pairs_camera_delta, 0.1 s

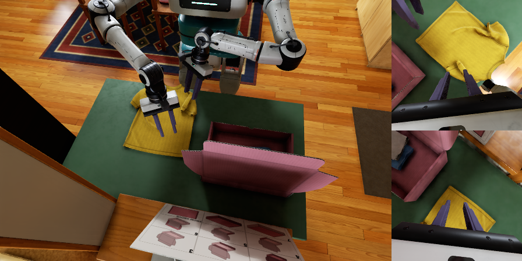R -109 2 892, 12 69 71, -95 28 -12, 41. L -22 -166 999, -20 65 73, -64 -65 40, 42. Base. Camera 903, -5 -49 -87

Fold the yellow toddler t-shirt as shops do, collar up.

R: position x=+13 y=+18 z=+8 rotation rx=-0.4 ry=+3.2 rz=+5.7 | L: position x=-8 y=+7 z=+8 rotation rx=-0.7 ry=-2.9 rz=-4.6
